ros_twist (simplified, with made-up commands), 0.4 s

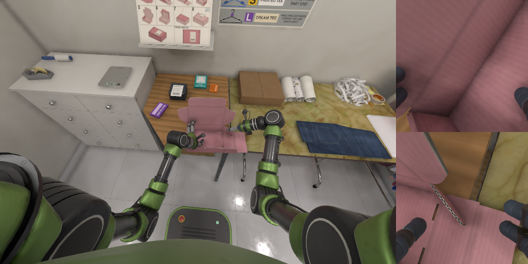R 605 -169 838, 44 29 -85, 40 -91 -10, 77, tips 0 -46 146, 12 50 147, -12 46 147. L 584 51 802, 84 -19 -50, -52 -50 -69, 111, tips 0 64 146, 12 -65 147, -12 -64 147. Base. Camera 99 6 1543, 55 5 -84, 9 -100 0

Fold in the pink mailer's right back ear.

right_twist: {linear: {x: 0.031, y: -0.094, z: -0.033}, angular: {x: -0.02, y: 0.48, z: -0.52}}
right_gripper: {position: 0.080}
right_thumb: {thumb_x: 0.000, thumb_y: 0.000, thumb_z: 0.000}
right_index: {index_x: 0.000, index_y: 0.000, index_z: 0.000}
right_middle: {middle_x: 0.000, middle_y: 0.000, middle_z: 0.000}
left_twist: {linear: {x: 0.000, y: 0.000, z: 0.000}, angular: {x: 0.00, y: 0.00, z: 0.00}}
left_gripper: {position: 0.126}
left_thumb: {thumb_x: 0.000, thumb_y: 0.002, thumb_z: -0.001}
left_index: {index_x: 0.000, index_y: 0.000, index_z: 0.000}
left_middle: {middle_x: 0.000, middle_y: 0.000, middle_z: 0.000}
cmd_vel: {linear: {x: 0.000, y: 0.000}, angular: {z: 0.000}}
